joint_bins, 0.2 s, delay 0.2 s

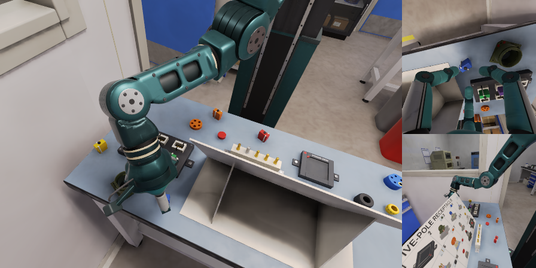R joints 24 27 61 34 -83 106, 508 -135 81, -13 -1 -99, -66 -75 10, 46, tips 0 -32 152, 27 16 152, -27 16 152. Torso joints 811. Base. Camera 678 10 547, -60 -20 -77, -40 91 7

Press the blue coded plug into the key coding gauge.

127 128 126 127 129 128 81 128 128 128 128 128 128 128 128 128 128 128 128 128
